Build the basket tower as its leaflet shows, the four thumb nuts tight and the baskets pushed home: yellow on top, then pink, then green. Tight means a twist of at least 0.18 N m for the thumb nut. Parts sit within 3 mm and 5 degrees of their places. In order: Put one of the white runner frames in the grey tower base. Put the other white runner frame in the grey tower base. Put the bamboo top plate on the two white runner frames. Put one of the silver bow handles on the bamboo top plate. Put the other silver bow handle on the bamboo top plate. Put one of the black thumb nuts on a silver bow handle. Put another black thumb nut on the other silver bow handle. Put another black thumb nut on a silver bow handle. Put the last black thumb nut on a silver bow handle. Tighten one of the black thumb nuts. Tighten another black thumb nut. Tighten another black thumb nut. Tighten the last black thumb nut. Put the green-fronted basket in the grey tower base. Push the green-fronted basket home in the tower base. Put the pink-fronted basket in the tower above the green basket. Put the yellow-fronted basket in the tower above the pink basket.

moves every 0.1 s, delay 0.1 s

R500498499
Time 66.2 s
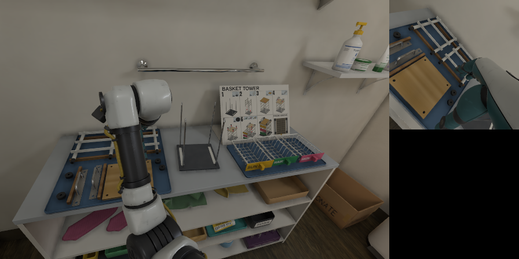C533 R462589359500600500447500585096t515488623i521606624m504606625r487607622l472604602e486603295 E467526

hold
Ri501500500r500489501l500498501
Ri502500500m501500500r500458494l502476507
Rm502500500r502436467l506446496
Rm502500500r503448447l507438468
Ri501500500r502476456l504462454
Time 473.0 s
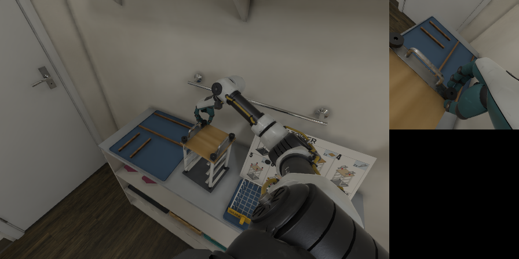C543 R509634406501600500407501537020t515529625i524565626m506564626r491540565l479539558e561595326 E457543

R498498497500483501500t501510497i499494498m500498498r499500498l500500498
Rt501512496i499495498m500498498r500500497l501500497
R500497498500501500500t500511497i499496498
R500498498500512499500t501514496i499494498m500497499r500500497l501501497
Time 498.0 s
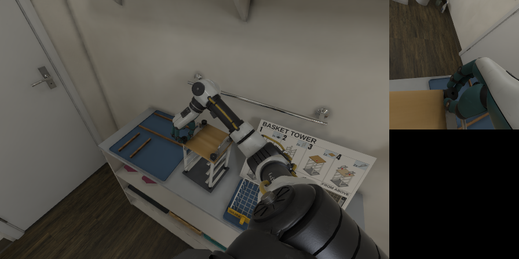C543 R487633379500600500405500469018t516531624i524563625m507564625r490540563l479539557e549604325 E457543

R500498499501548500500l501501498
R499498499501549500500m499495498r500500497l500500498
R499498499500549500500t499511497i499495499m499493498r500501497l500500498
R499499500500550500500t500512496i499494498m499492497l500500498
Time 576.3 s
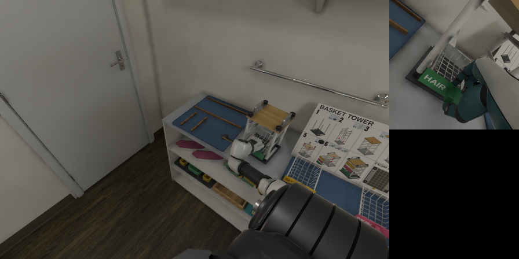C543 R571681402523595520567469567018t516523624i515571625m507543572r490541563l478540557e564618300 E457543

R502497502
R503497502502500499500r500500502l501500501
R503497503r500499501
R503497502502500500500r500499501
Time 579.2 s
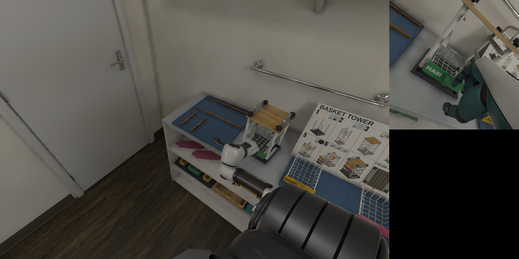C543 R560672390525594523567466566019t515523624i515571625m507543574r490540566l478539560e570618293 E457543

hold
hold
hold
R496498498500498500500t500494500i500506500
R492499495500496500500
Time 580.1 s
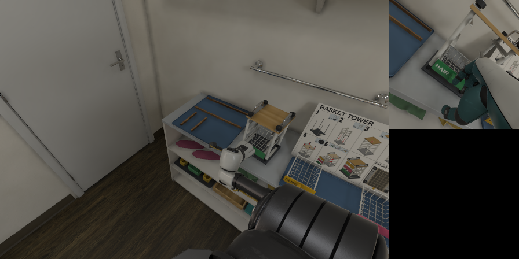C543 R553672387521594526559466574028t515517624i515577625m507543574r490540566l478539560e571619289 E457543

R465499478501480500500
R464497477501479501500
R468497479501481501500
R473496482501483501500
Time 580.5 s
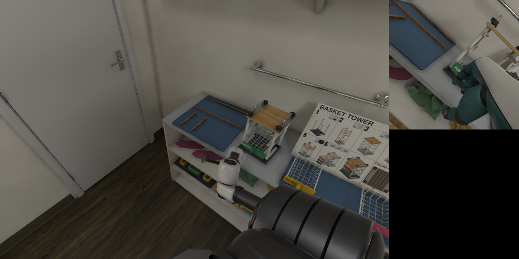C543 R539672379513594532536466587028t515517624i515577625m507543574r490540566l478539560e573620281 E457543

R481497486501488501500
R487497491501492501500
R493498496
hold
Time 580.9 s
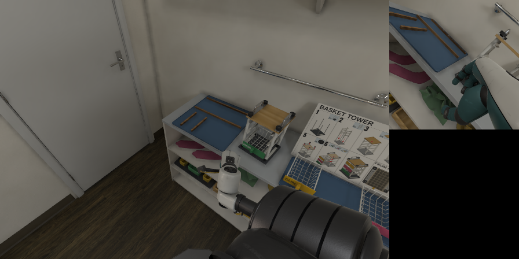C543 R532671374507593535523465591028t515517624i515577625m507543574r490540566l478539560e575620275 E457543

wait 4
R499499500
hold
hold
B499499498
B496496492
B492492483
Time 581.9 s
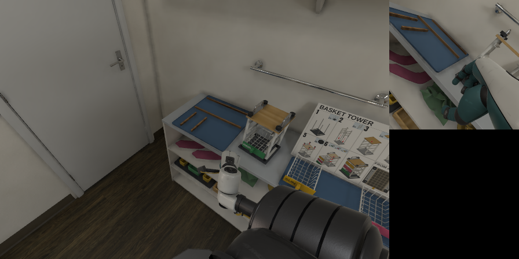C543 R532671374506594535523465591028t515517624i515577625m507543574r490540566l478539560e576620275 E457543

B487488474
R502499499 B483485466
B479482458
B476479452
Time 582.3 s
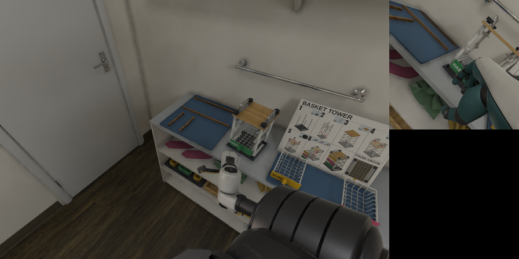C543 R533672374506594535523465591028t515517624i515577625m507543574r490540566l478539560e577620275 E457543

B473476447
B471475442
B469473438
B468473436
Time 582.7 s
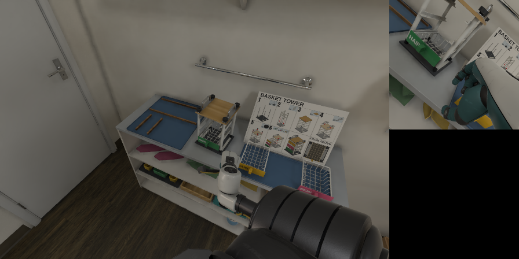C543 R532672374506594535523465591028t515517624i515577625m507543574r490540566l478539560e576620274 E457543

B468473437
B468473437
B470473439
B471475442
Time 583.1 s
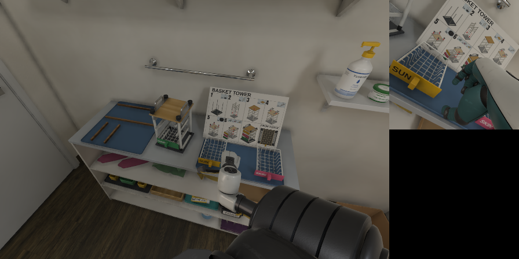C543 R532672373506594535523465591028t515517624i515577625m507543574r490540566l478539560e575620274 E457543

B474477447
B476479452
B480482459
B483485466
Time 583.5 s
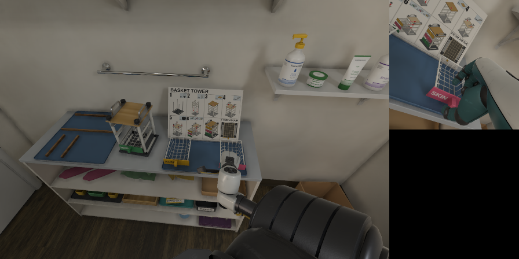C543 R532672373506594535523465591028t515517624i515577625m507543574r490540566l478539560e575620275 E457543

B487488474
B492493484
B497497493
hold
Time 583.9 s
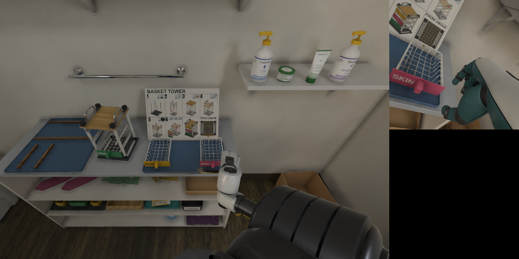C543 R531672374506594535523465591028t515517624i515577625m507543574r490540566l478539560e574620275 E457543

hold
hold
hold
R498499502500499500500
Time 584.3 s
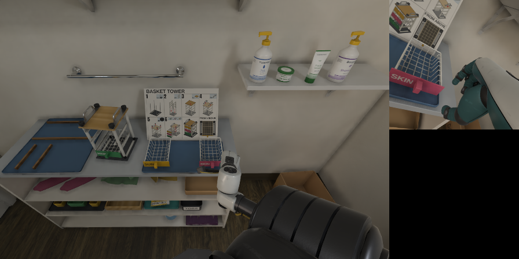C543 R532672374506594535523465591028t515517624i515577625m507543574r490540566l478539560e576620275 E457543

R494500506500497500500
R486502511499493500500
R481503516499490499500
R478504519499488499500
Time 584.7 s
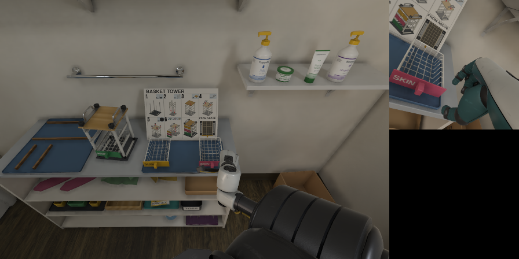C543 R530672376505594535519465592028t515517624i515577625m507543574r490540566l478539560e574621276 E457543

R478504519500487499500
R483502514500489499500
R488501508500493499500
R494500503
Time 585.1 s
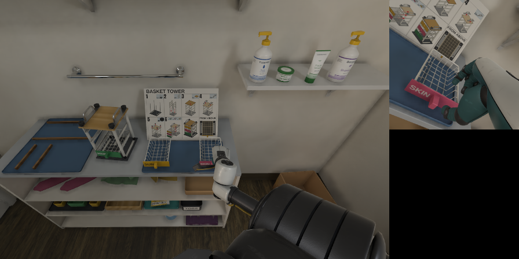C543 R522674383500594534503466594028t515517624i515577625m507543574r490540566l478539560e569624280 E457543

R497499501
hold
hold
R499502500
R499506500
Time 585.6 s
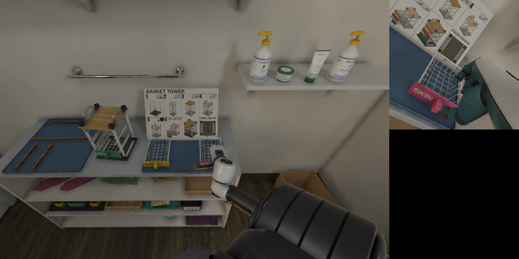C543 R520675384500594534500466594028t515517624i515577625m507543574r490540566l478539560e567624281 E457543

R499512499
R499516499
R499518500
R498516500
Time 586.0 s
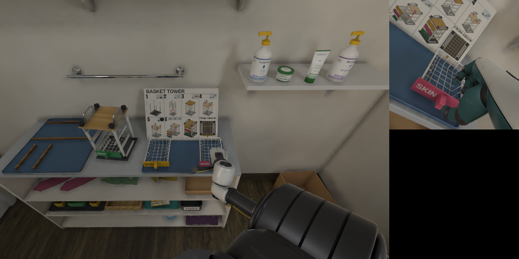C543 R520680384500594534500466594028t515517624i515577625m507543574r490540566l478539560e565626280 E457543

R499513500
R500509499
hold
hold
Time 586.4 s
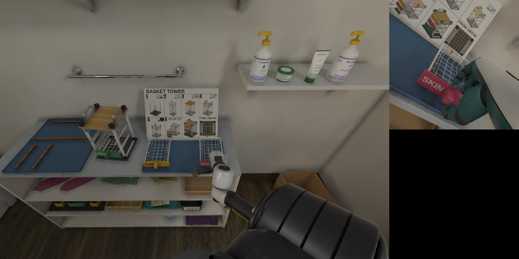C543 R520686384500594534500466594028t515517624i515577625m507543574r490540566l478539560e562628279 E457543

hold
Rt500512500i500489500
R499499500
Rt500512500i500489500
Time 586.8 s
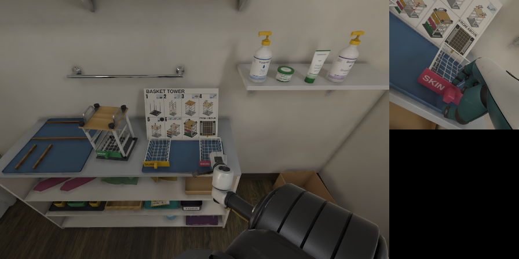C543 R520686384500594534500466594020t515522624i515572625m507543574r490540566l478539560e562628279 E457543

Rt500501500i500497500
Rt501504498i501494498m500500499r500500499l501501499
Rt502511496i502488496m500500497r500500497l501500497
Rt502516495i502485495
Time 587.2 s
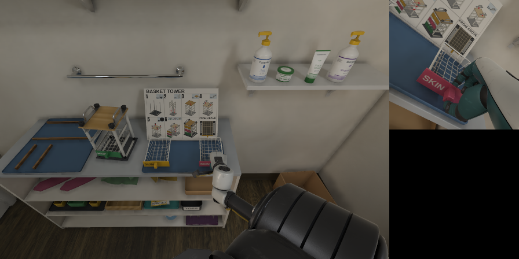C543 R520686384500594534500466594013t515526624i515566625m507543574r490540566l479539559e562628279 E457543

Rt501515496m500500497r500500497l501500497
Rt501515496i502486496m500500497r500500497l501501497
Rm500500497
Rm500500497r500500497l500500498
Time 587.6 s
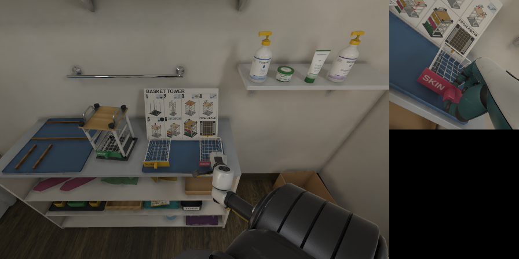C543 R520686384500594534500466594012t515527623i516566625m507543570r490540562l479540555e562628279 E457543

Rm500500497r500500497l500500498
hold
Rm500500497r500501498l500501498
hold
hold
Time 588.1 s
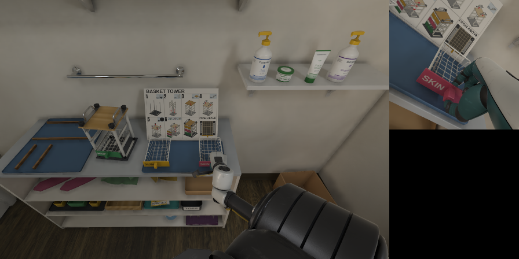C543 R520686384500594534500466594012t515527623i516565625m507543565r490540558l479540552e562628279 E457543

Rm500501498r500501499l500501499
R499497500
hold
Rm500501499r499501499
hold
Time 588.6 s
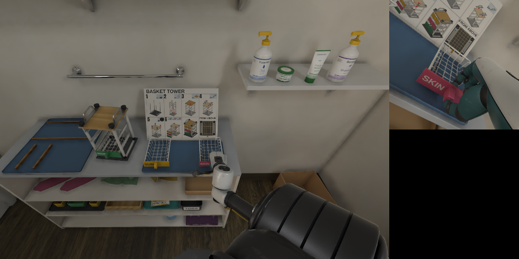C543 R520686384500594534500466594012t515527623i516565625m507544563r490541557l478541551e562628279 E457543

hold
R499495499
R499491499
R500485498
R500480495
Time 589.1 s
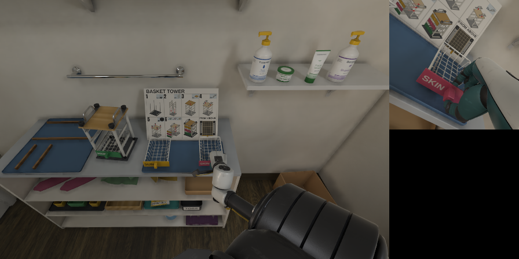C543 R520684384500594534500466594013t515527623i516565625m507545562r490542556l478541551e562627279 E457543

R500476489
R499475481
R498477472500501500500
R497478467500503500500
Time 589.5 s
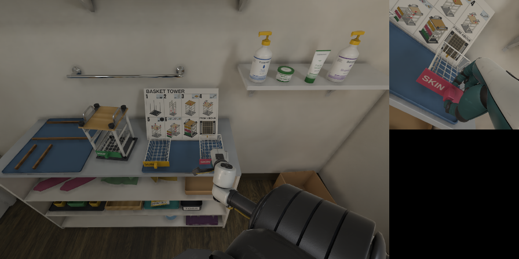C543 R520676380500594534500466594013t515528623i516566625m507545562r490542556l478541551e569624277 E457543

R495478465500506500500
R493477467500509499500
R492479473501510499500
R493481479501509500500
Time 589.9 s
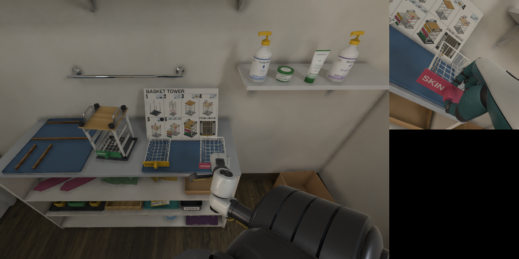C543 R519667367502594534507466594013t515528623i516565625m507545562r490542556l478541551e571624268 E457543

R494486486500507500500
R496491491500504500500
R497496496
hold
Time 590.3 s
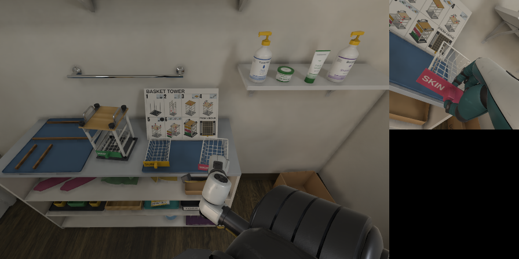C543 R518662360506594534517465592013t515528623i516565625m507545562r490542556l478541551e565628262 E457543

R498498500
hold
hold
Rt503515496r500501499
hold
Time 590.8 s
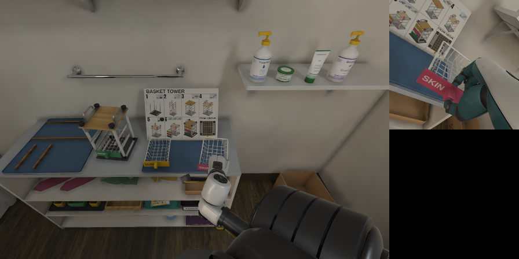C543 R517661360506594534517465592013t515528623i516565625m507545562r490542556l478541551e565628262 E457543

R498499500
hold
R498499500
hold
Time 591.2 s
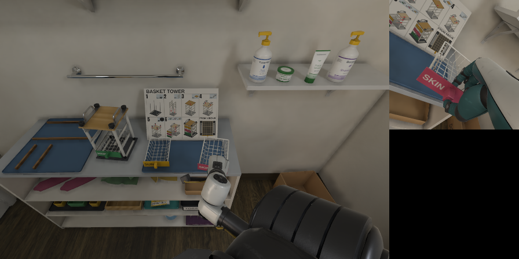C543 R517662360506594534517465592013t516528624i516565625m507545562r490543556l478541551e565628261 E457543

hold
B501503503
B505511513
B511523527
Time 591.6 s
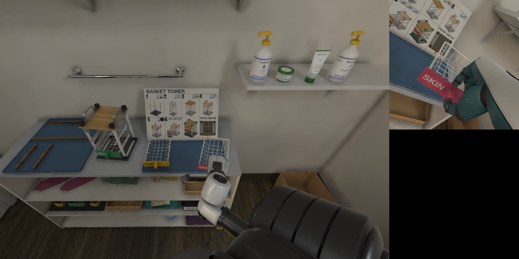C543 R517662360506594534517465592013t516528624i516565625m507545562r490543556l478541551e564628261 E457543

B516535541
B520545552
R494498499501501499500 B523551560
B525556565
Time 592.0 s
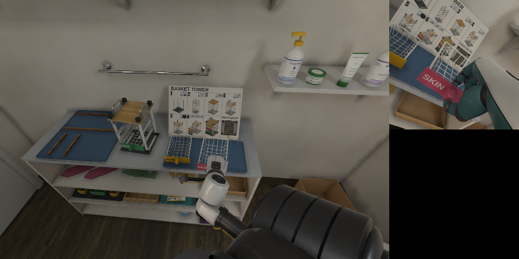C543 R515661359506594534517465592013t516528624i516566625m507545562r490543556l478541551e561629260 E457543

B524556565
Rt500515496 B522553562
B521548557
B518540548
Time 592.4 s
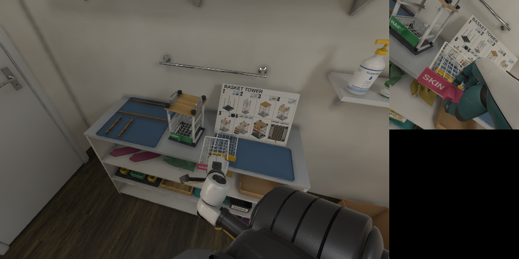C543 R518662360507594535517465592013t516528624i516566625m507545562r490543556l478541551e565628261 E457543

B513529535
B508518521
hold
hold
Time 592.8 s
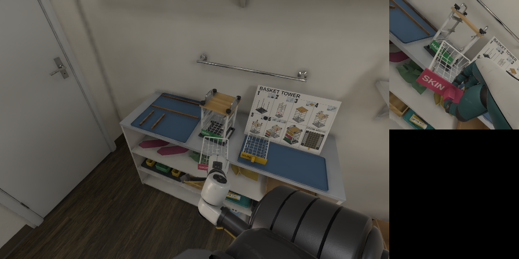C543 R519662360507593535517465592013t515528624i516566625m507545562r490543556l478541551e567628262 E457543

hold
hold
hold
hold
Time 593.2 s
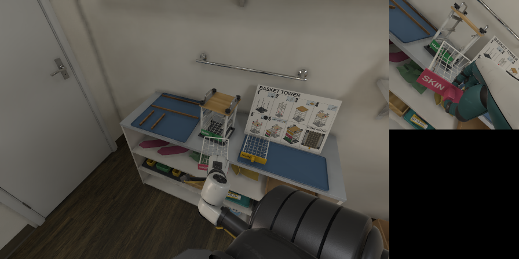C543 R517662360506594535517465592013t515528624i516566625m507545562r490543556l478541551e563628261 E457543

hold
hold
hold
R496498503500501500500
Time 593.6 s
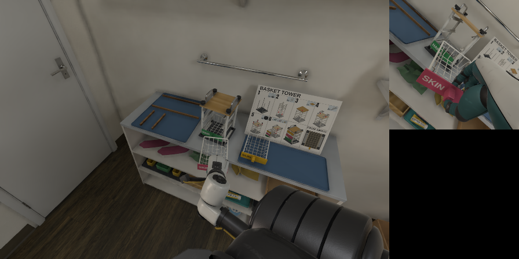C543 R517662360506594535517465592013t515528624i516566625m507545562r490543556l478541551e564628261 E457543

R491496507500502500500
R485495513499504500500
R480496520499507499500
R475496529499509500500
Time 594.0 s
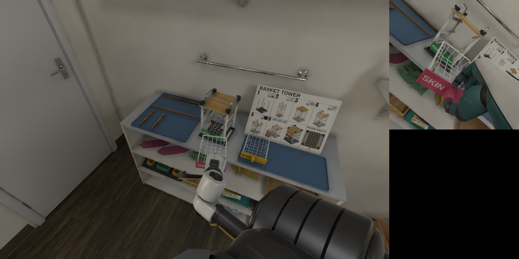C543 R514661363507594534520465592013t515528624i516566625m507545562r490543556l478541551e558631263 E457543

R473497534499511500500
R472497537499513500500
R472498537500514500500
R475497532501512499500t503515496
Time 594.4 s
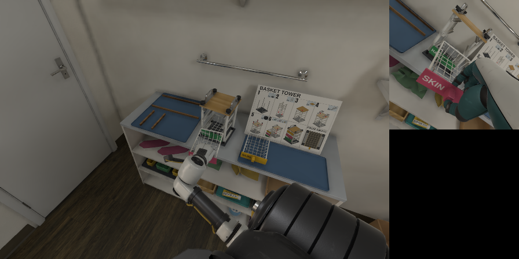C543 R505660376512594531534467588013t515528624i516566625m507545562r490543556l478541551e538636275 E457543

R480497526501510499500
R486497517501507500500
R491497511501505500500
R496497504
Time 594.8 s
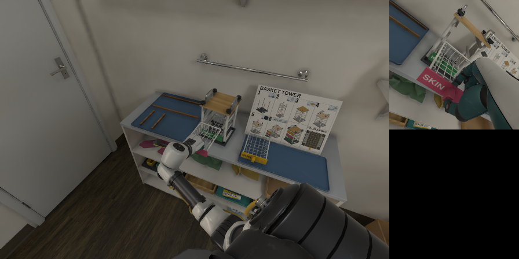C543 R497660387517594529546466582013t516528624i516566625m507545562r490543556l478541551e522634286 E457543

hold
hold
hold
hold
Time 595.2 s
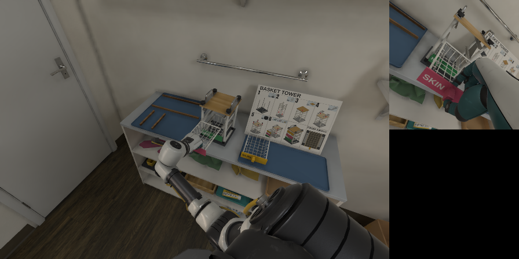C543 R496660388518594529548466581013t516528624i516566625m507545562r490543556l478541551e520633288 E457543

hold
R501498498
hold
hold
hold
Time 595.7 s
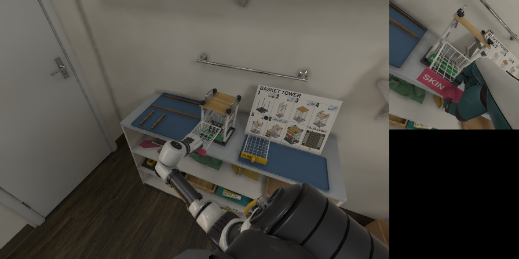C543 R496660388518594529548466581013t516528624i516566625m507545562r490543556l478541551e520633288 E457543

R501498502t500515496
R504498505500500500500
R507497510499499500500
R509497512
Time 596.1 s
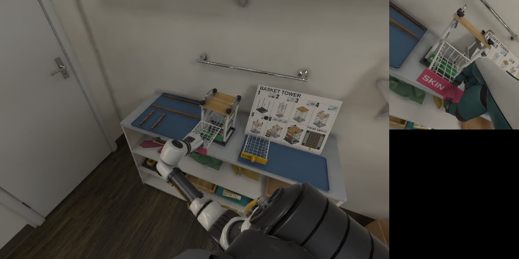C543 R497660390518594529548466581013t515528624i516566625m507545562r490543556l478541551e521633289 E457543

R508498511499499500500
R505498507
R503497504
hold
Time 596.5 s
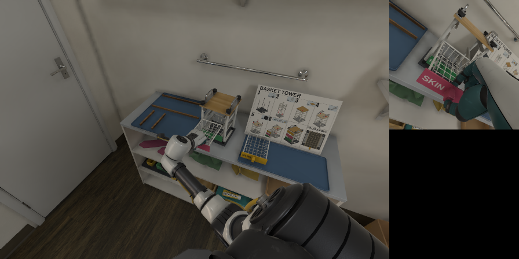C543 R500660394517595527547468582013t515528624i516566625m507545562r490543556l478541551e523632293 E457543

hold
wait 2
R499498498501501501500
R499499498501502502500
R499499498501502502500
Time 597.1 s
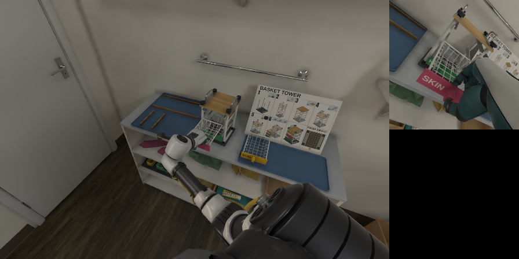C543 R500660394517595528548468582012t515528624i516566625m507545562r490543556l478541551e524632293 E457543

R499498499501502501500t503515496
hold
hold
hold
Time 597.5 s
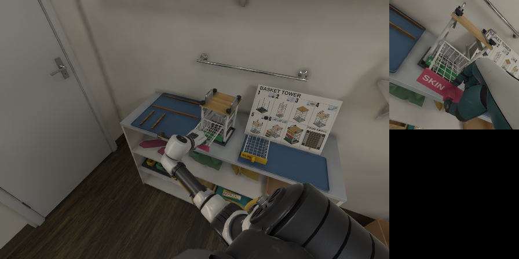C543 R500660394516595528550468580013t516528624i516566625m507545562r490543556l478541551e523632293 E457543

R501498499
R502498501
R502498503
R502498504
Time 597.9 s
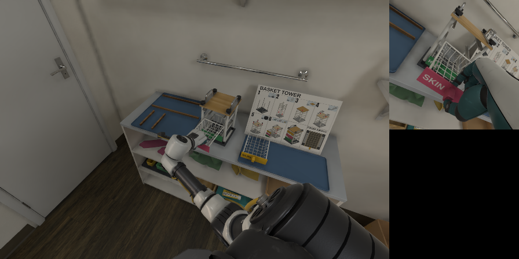C543 R500660395516595528550468580013t516528624i516566625m507545562r490543556l478541551e523632293 E457543

R503498504
R503498504
R503498504
R503498504500499499500
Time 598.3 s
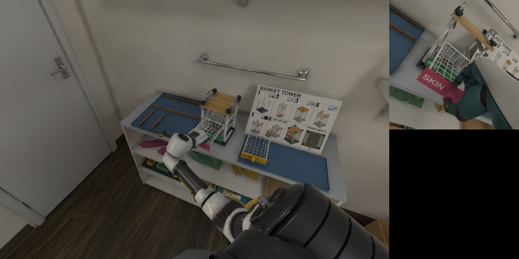C543 R502660397516595528550468580013t516528624i516566625m507545562r490543556l478541551e524631295 E457543

R503498503
R502498503
R501498502t501515496
hold
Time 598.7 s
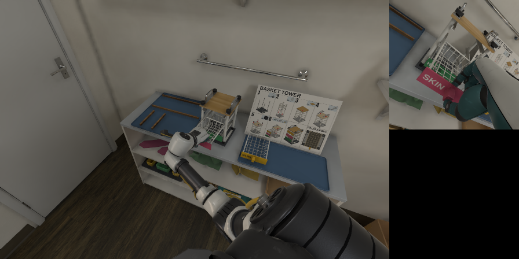C543 R503660398516595528549468581013t516528624i516566625m507545562r490543556l478541551e525630296 E457543

hold
hold
R500499499500500500500
R501501500499499500500
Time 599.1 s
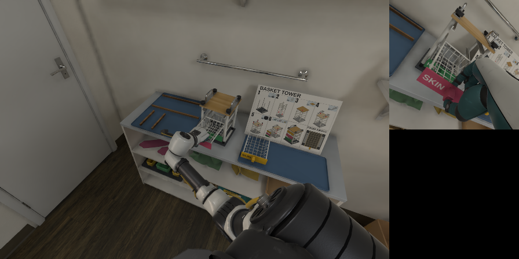C543 R503660399516595528549468581013t516528624i516566625m507545562r490543556l478541551e525630297 E457543

R502503502498498500500
R503503504498499500500
R505501507
R506499509
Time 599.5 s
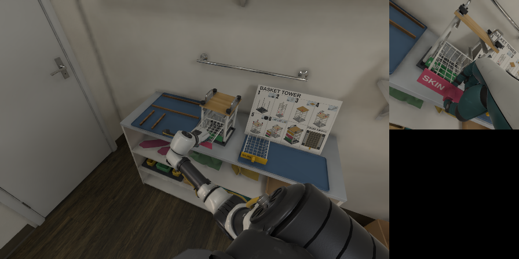C543 R504662400516595526548470582012t516528624i516566625m507545562r490543556l478541551e525630298 E457543

R505499508
R503498506
R502498502
R500497500500499500500
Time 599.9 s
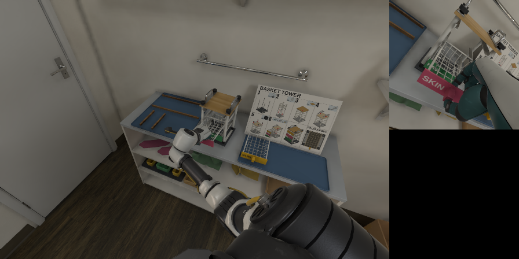C543 R506662404516595525548470582012t516528624i516566625m507545562r490543556l478541551e526628300 E457543

hold
hold
hold
R501495499501500502500
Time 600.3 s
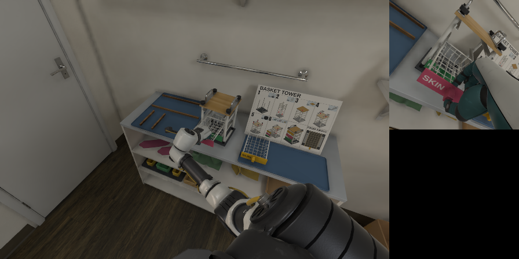C543 R506662404515596525548471583012t516528624i516566625m507545562r490543556l478541551e526628301 E457543

R501492499502500504500
R501492499503500504500
R501494499502499503500
R501497499501499502500
